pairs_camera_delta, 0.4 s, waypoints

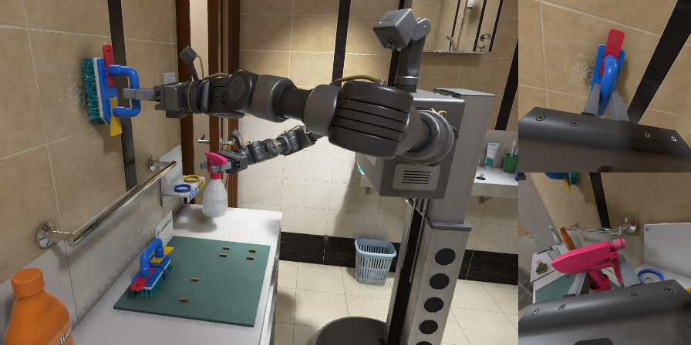R -162 -17 1112, -71 26 -65, -70 -25 66, 45. L -268 -168 727, -99 -8 13, 15 -32 94, 17. Base. Camera 568, 3 -95 -32

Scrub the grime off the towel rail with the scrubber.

R: position x=-4 y=+21 z=+52 rotation rx=-0.2 ry=+7.1 rz=+2.4 grip=-5 | L: position x=+0 y=+0 z=+0 rotation rx=+0.0 ry=-0.1 rz=+0.2 grip=-17 | base forward=+0 left=+0 turn_left=+0.0
